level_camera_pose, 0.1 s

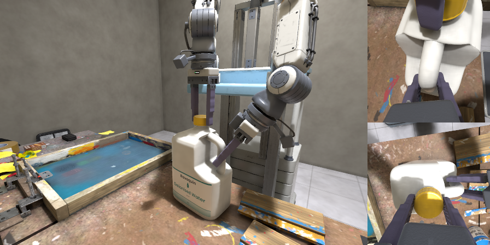R 50 115 486, 0 100 0, 62 0 -78, 46. L 95 217 439, -51 82 26, 46 0 89, 24. Camera 381, 0 25 97, 100 1 0
R513529372500600500562500422046 L524554360449582526546500589024

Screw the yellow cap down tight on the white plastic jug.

R513529371500600500555500416040 L524554360449582526546500589021
